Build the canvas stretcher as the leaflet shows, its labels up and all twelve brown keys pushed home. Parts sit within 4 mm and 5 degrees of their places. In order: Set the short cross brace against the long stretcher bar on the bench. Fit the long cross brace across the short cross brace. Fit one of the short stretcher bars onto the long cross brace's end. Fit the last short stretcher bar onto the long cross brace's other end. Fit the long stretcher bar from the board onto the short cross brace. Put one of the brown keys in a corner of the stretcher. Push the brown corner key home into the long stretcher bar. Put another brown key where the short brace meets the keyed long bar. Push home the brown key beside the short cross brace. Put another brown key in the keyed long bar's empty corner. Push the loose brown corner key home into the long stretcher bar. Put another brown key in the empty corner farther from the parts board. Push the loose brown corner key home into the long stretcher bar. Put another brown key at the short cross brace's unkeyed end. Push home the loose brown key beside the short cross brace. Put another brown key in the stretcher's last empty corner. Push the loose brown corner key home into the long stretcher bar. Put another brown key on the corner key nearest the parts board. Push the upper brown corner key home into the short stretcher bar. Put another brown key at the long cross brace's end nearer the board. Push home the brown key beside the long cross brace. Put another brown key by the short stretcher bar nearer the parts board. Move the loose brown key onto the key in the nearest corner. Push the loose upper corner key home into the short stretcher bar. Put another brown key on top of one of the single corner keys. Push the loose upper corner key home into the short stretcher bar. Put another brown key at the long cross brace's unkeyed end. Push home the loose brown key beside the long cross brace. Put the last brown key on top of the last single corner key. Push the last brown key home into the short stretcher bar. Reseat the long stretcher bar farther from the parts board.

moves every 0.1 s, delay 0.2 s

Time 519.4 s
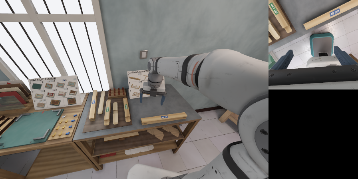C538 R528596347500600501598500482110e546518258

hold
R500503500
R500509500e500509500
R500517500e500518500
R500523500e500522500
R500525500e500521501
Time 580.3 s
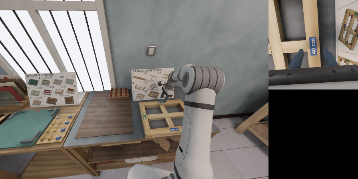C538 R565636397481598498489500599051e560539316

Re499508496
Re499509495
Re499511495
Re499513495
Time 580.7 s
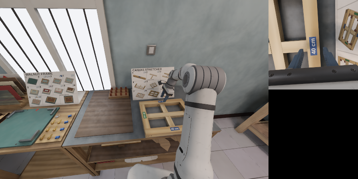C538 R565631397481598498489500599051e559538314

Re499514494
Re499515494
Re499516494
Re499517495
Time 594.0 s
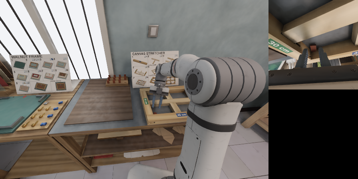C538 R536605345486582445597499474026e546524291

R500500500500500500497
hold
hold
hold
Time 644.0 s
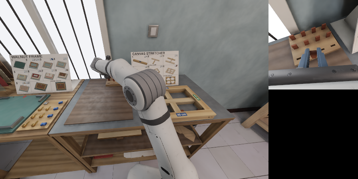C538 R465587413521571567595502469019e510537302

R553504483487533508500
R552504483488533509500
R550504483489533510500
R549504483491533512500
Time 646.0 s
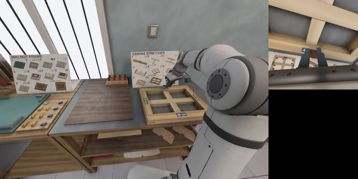C538 R569593386489594532405501467019e553521279

R546500493512528500500
R540500493511525499500
R532505494509520498500
R523514496506514498500
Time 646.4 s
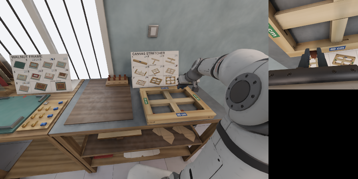C538 R591593383507585552401500513019e553519270

R514523498504509499500
R507530499
R502531499
R500527499
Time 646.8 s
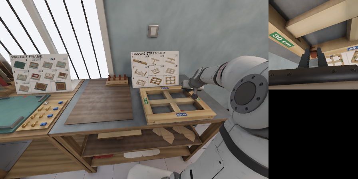C538 R596602382514582556403500524019e554519271

R499517500
R499507500
hold
hold
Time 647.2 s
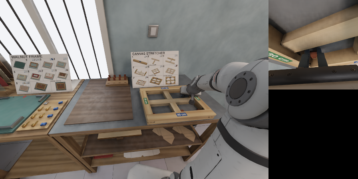C538 R596610382514582555403500524019e555520274

R500500500
R501501502
R502502506
R502502507
R501501506
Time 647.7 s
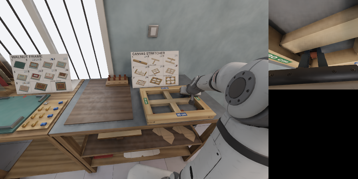C538 R597611383514582555403500524019e556520275

R501499504
R501500503
R501500503
R501500505
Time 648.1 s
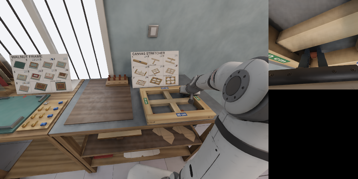C538 R597611385514582555403500524019e556520277

R502500506
R502500507
R502499505
hold
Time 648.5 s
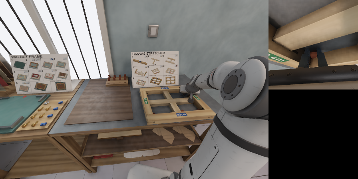C538 R598611387514582555403500524019e557521279

hold
R500500500
hold
R500500500500500500510
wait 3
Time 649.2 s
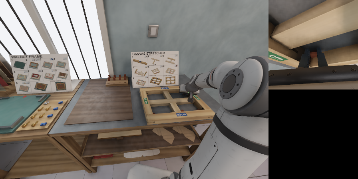C538 R598611388514582555403500524019e557521280

R499496497
R498489493500500500497
R498485490
R498485490
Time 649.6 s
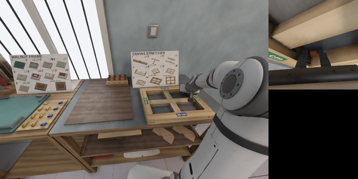C538 R598610387514582555403500524029e557521277

R498489493500500501496
hold
R500499499500500500497
R500500500
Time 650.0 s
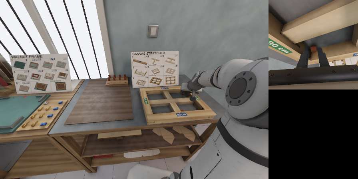C538 R597604384513582556403499524024e555520273

hold
hold
hold
R499487498500499500540
R498475497499497500540
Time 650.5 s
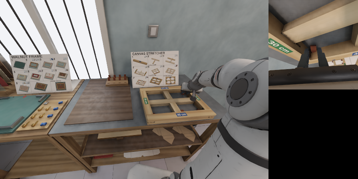C538 R597605384513582556403500524021e555520273

R497478500497491500540
R496491505495483501540
R495499509493476501540
R494500510491471500540
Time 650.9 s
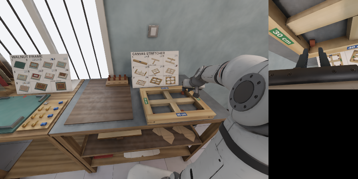C538 R596597383508584554401500514036e555519273

R493501511490468499540
R494502511490466498539
R494501511490465496500
R495501511490465495500
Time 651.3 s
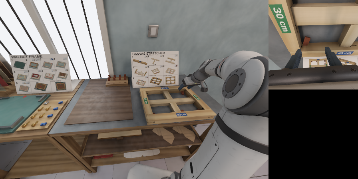C538 R593597388488591540405500470072e562523285

R496501511491465494500
R497501510492466493500
R497501511494466492500
R498500511495466491500
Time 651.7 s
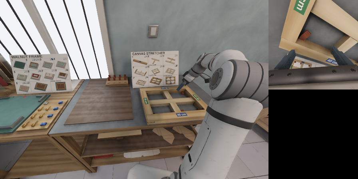C538 R591598392480596518433500426098e566530299

R499500512496466490500
R499501512497468490500
R499501510499472491500
R500502509500477493500
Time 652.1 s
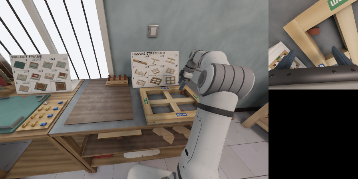C538 R590598398492600501484500401098e566536309

R500513506500484495500
R500525504500491497500
R500527501500496499500
R500524500
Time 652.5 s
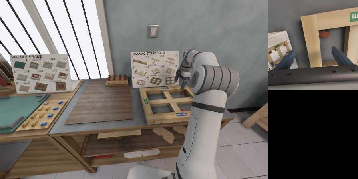C538 R590604401500600500509500400098e564537312

R500515500
hold
hold
hold
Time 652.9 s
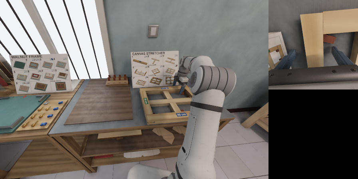C538 R590610401500600500511500401098e565538313

hold
R500502500500500499500
R501505501
R503505501
R506503500
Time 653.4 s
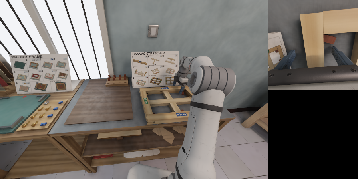C538 R591612401501600500510500401098e565538313

R507501499
R507500498
R507500498
R507500499
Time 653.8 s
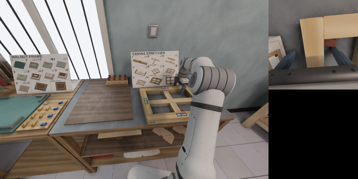C538 R593612401500600500510500401098e566539314

R505500499
R502499497
R500499492
R500499489
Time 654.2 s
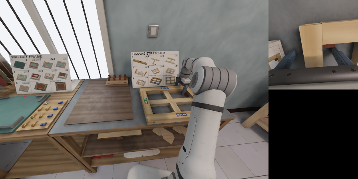C538 R595612400500600500510500401098e567539313

R504500491
R507500497
R509500500
R509500501
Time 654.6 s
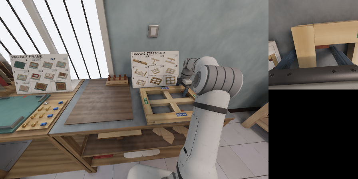C538 R597612397501600500510500401098e567537311

R507500500
hold
hold
hold
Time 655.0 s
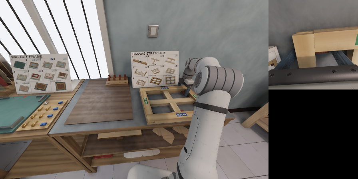C538 R600612397500600500510500401098e568538312

R499500501501500500467
hold
hold
hold
hold
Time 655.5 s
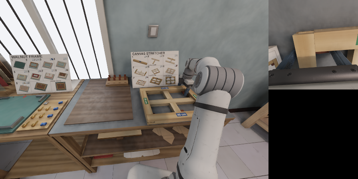C538 R599612398500600501510501401083e568537311

hold
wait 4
R501500499500500500508
hold
hold
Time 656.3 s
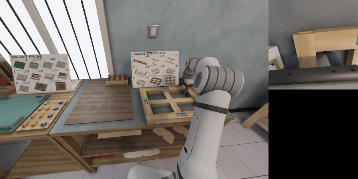C538 R599612398501600501510501401067e568537311

hold
hold
hold
R499492500
R499478500
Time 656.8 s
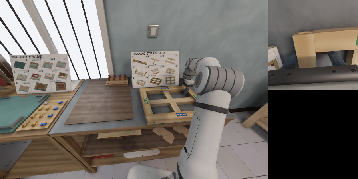C538 R600612397500600501510501401075e568537311

R496468500500498499500
R488467501500495497500
R476475502501491494500
R463487502502485491500
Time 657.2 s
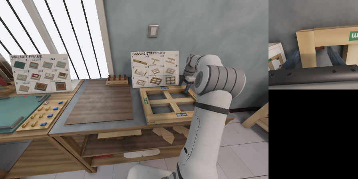C538 R597601398502600501514500401075e566536310

R453495502503481489500
R448498503504479488500
R447498504505479488500
R447498505506479489500
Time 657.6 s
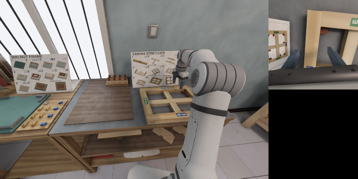C538 R581597398515599506535501406075e554530303

R447498505507479489500
R446498505508479490500
R445497505508479491500
R445497505509478491500
